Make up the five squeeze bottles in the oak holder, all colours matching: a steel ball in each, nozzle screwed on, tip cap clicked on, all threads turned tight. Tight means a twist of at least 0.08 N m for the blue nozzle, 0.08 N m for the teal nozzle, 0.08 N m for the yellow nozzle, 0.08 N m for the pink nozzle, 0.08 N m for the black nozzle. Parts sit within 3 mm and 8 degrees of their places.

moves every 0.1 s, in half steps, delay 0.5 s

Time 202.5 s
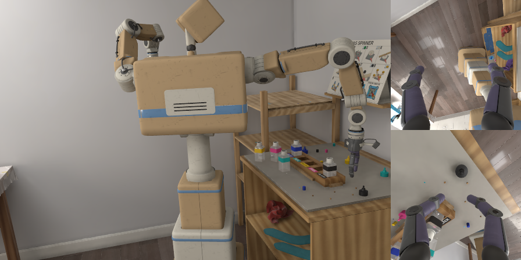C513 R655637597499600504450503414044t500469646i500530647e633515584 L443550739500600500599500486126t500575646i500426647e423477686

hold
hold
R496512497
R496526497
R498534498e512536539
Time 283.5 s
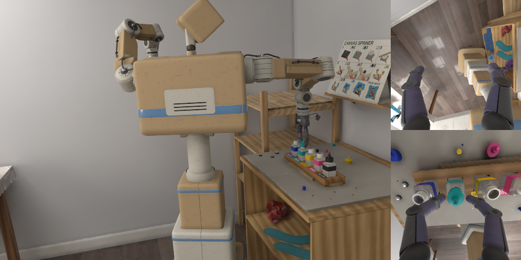C513 R627629685500600500518500402040t500471646i500528646e634533638 L443549739500600500599500486126t500575646i500426647e423477686

Rt500499500i500500501
Rt500504499i500492498
R498498498500506500500t500510497i500484495
R498498498500544500500t500514495i500479492
R498496498502584500500t500514495
R498496498502606500500t500515495i500480493
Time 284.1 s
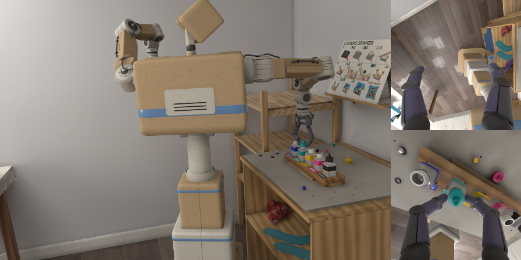C513 R627629685501600500562500421031t500476646i500524647e634533638 L443549739500600500599500486126t500575646i500426647e423477686

R498496498500608500500
R496496499500608500500
R496498497500608500500e497504504
R498498498500610500500
R498496498500610500500
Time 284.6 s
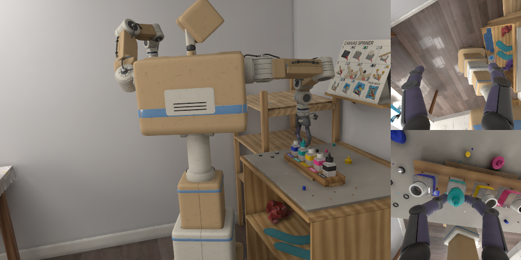C513 R627629685500600500525500403028t500477645i500522646e634533638 L443549740500600500599500486126t500575646i500426647e423477686

R496498497500610500500
R496498497500610500500
R498496498500608500500
R498498500500610500500
R496498499500610500500e497502506
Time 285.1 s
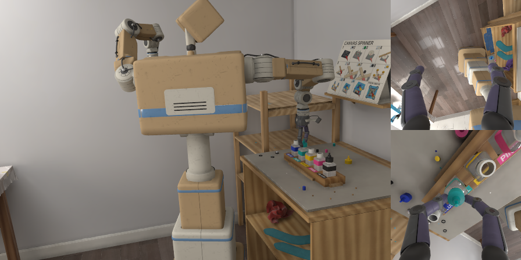C513 R627629685500600500433500426028t500478645i500522646e634535637 L443549739500600500599500486126t500575646i500426647e423476686

R496496497500610500500
R498496498500610500500
R499498496500610500500
R496498497502610500500
R496498497502610500500
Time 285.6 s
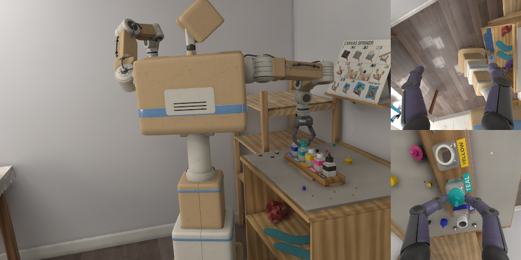C513 R627630685500600500401500517028t500478645i500522646e634537637 L443549739500600500599500486126t500575646i500426647e423477686

R498498498500608500500
R498496498500610500500
R496496499500610500500e497504506
R496498499500608500500
R498498498500610500500
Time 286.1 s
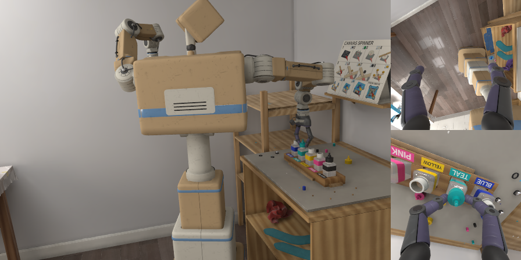C513 R627630685500600500461500592028t500478645i500522646e634539636 L443549739500600500599500486126t500575646i500426647e423476686

R498498498500604500500t500510497i500484495
R498496498500566500500t500503499i500494499
R496494497t500499500i500501500
Rt500497500i500503500
Rt500496500i500504500
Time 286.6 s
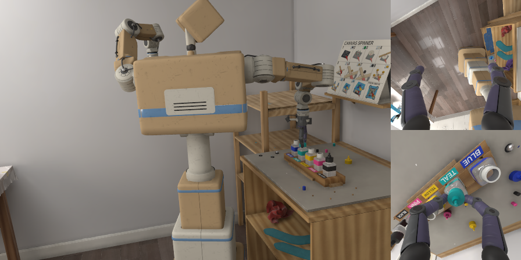C513 R627630685500600500556500583028t500478645i500522646e634540636 L443549739500600500599500486126t500575646i500426647e423476686

Ri500503500
hold
hold
Rt500499500i500501500
R498496498500494500500i500501500
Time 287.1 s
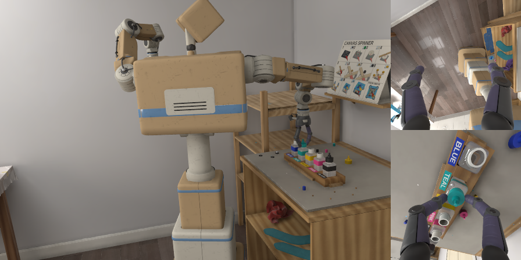C513 R627630685500600500583500555033t500475646i500525646e634541636 L443549739500600500599500486126t500575646i500426647e423477686

R498496498500456500500t500499500
R498496498500414498500t500499500i500501500
R496496499500392498500e499492508
R496496499500386500500
R498496500500388500500
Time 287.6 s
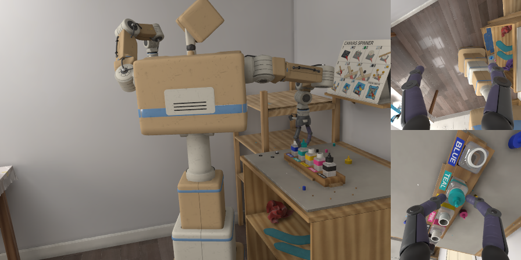C513 R627630685500600500583500556038t500472646i500527647e634541636 L443549739500600500599500486126t500575646i500426647e423476686

R498496498500390500500
R498496498500388500500
R496496497500386500500
R496498497500388500500e498492510
R498496498500388500500
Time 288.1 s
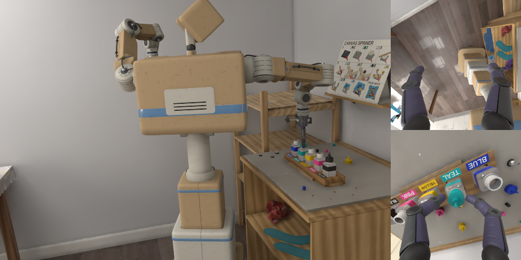C513 R627629685500600500515500599040t500471646i500528647e634540636 L443549739500600500599500486126t500575646i500426647e423476686

R498496500500388500500
R496496497500386500500
R496496497500386498500
R498496498500390498500
R498498498500388500500e498490510
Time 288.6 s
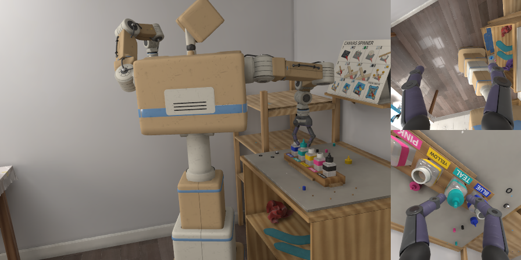C513 R627630685500600500424500565040t500471646i500528647e634538636 L443549739500600500599500486126t500575646i500426647e423476686

R498496500500390500500
R498496500500390500500
R496496497500388500500
R496496497500388498500
R498496498500388498500
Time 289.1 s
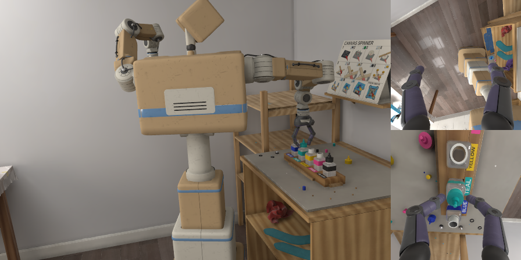C513 R627630685500600500406500467040t500471646i500528647e634537637 L443549739500600500599500486126t500575646i500426647e423476686

R498496498500390500500
R498496498500388500500
R498498498500386500500e497488508
R498498500500396500500t500504500i500495500
R496498497500434500500
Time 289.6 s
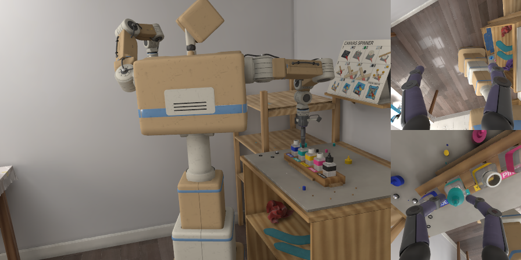C513 R627629685500600500478500402040t500471646i500528647e634535638 L443549739500600500599500486126t500575646i500426647e423477686

R496498497t500504500i500495500
Rt500504500i500495500
Rt500504500i500495500
Rt500501500i500499500
Rt500505498i500491497
